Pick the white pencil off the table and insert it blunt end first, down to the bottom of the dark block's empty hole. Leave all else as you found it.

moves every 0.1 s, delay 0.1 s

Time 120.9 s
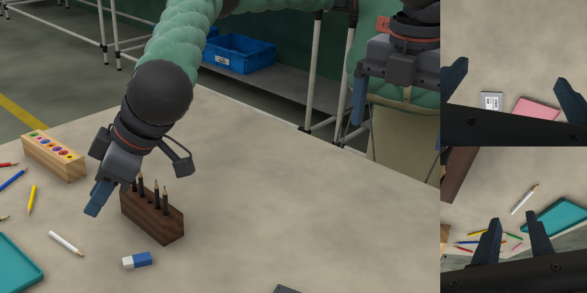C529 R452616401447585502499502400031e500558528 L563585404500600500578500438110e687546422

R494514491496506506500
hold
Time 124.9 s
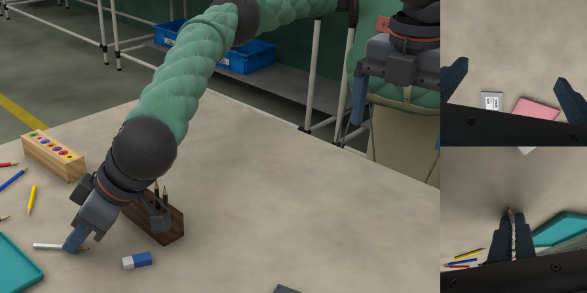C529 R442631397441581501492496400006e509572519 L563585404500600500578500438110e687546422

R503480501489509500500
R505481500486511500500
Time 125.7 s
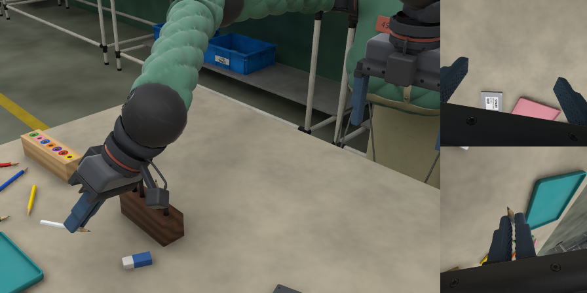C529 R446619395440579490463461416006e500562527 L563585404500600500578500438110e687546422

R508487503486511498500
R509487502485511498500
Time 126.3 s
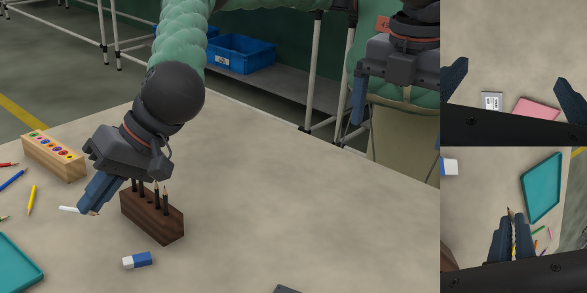C529 R452612396440577480442440444006e493557535 L563585404500600500578500438110e687546422

R511489505486511497500
R510489506486511496500
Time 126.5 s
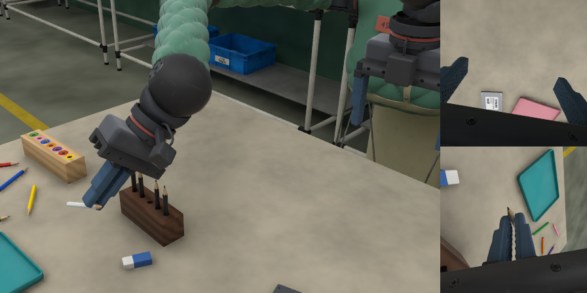C529 R454610396439576476437436457006e491556537 L563585404500600500578500438110e687546422

R511490506486511496500
R511491506486510496500
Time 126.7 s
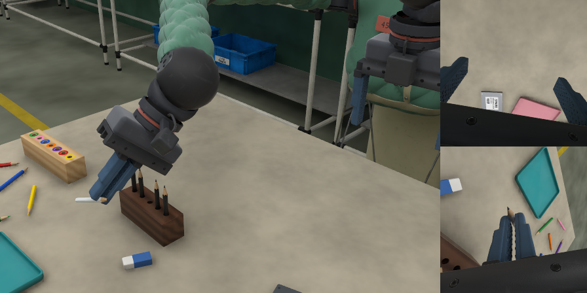C529 R456608397439575473432434470006e489555540 L563585404500600500578500438110e687546422

R510491507486510496500
R510491507486510496500
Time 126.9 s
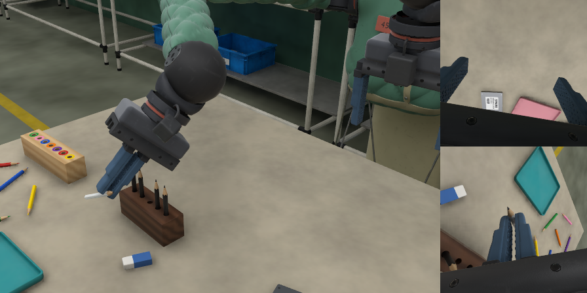C529 R459606398439573470428433483006e487554543 L563585404500600500578500438110e687546422

R510492507486510495500
R510492508485510495500
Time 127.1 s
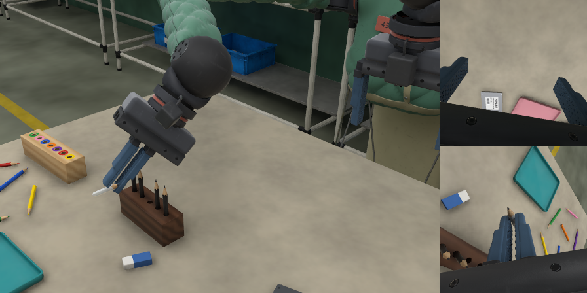C529 R461604400439572467425434495006e484554545 L563585404500600500578500438110e687546422

R510493508485510495500e496505503
R509494508485510494500
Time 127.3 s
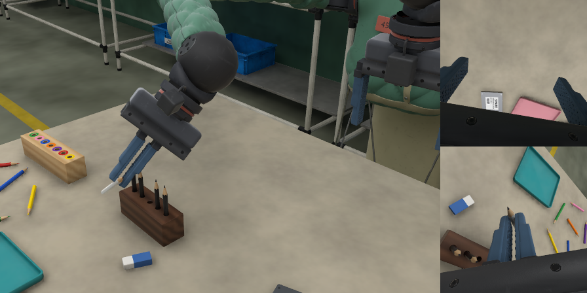C529 R463603401439571464422437508006e482554548 L563585404500600500578500438110e687546422

R510494508486510494500
R508495509486510494500
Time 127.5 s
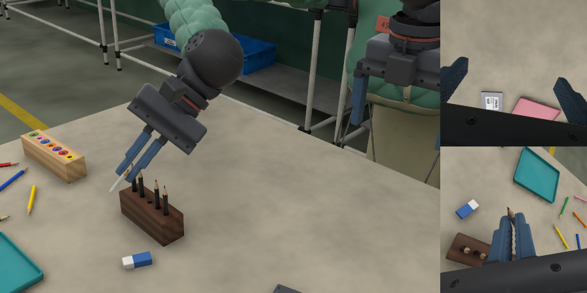C529 R465602402439569460421443522006e480553550 L563585404500600500578500438110e687546422

R508495510486509494500
R507496510486509494500
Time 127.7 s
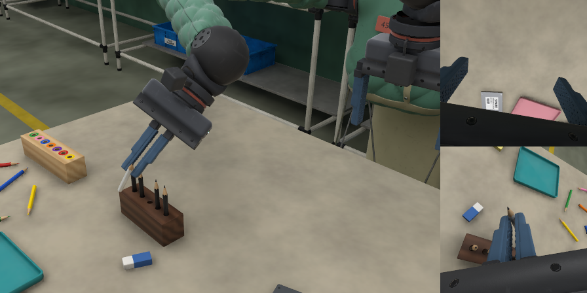C529 R467601404439567458421449533006e478554553 L563585404500600500578500438110e687546422

R506497510486509494500
R506498509486509493500
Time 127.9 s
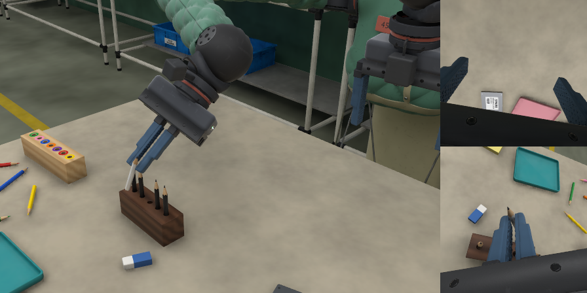C529 R469600406439565455421457544006e476556556 L563585404500600500578500438110e687546422

R505499510486509493500
R505499510485509493500
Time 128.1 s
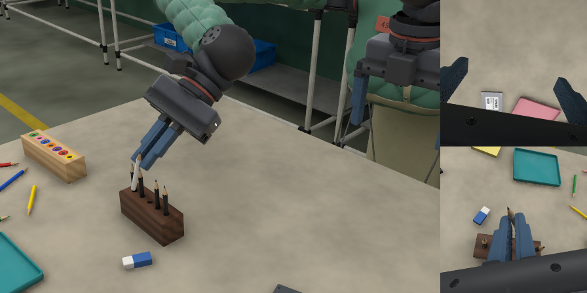C529 R470600408440564452422467554006e474558558 L563585404500600500578500438110e687546422

R504501510485508493500
R502501509486508493500
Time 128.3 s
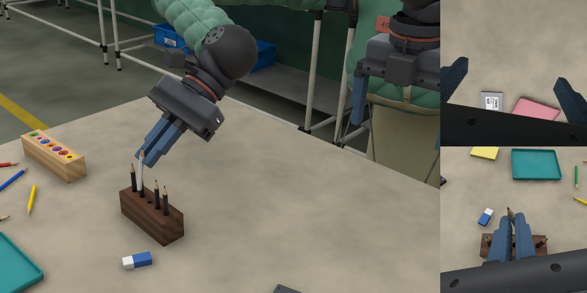C529 R471600410439561449425477562006e472561561 L563585404500600500578500438110e687546422

R503504509487507493500
R502506508489506494500
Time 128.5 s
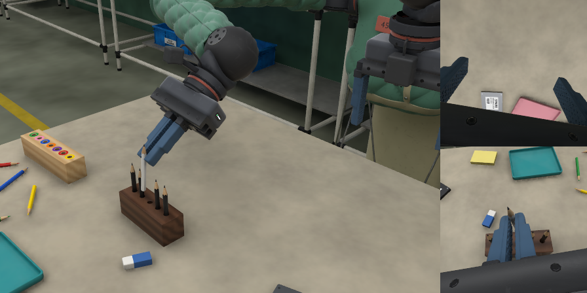C529 R472601412440559446428489568006e470564564 L563585404500600500578500438110e687546422

R501506505493504496500e499512500
R501505502
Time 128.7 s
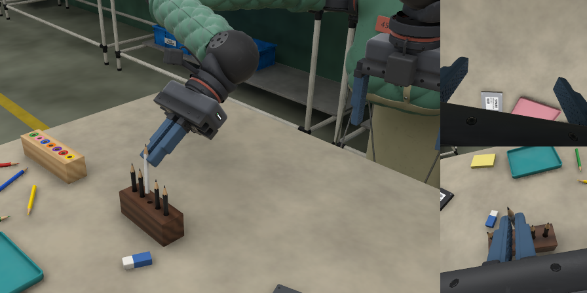C529 R472602413440557444431498572006e469567566 L563585404500600500578500438110e687546422

R501502502
R500502502
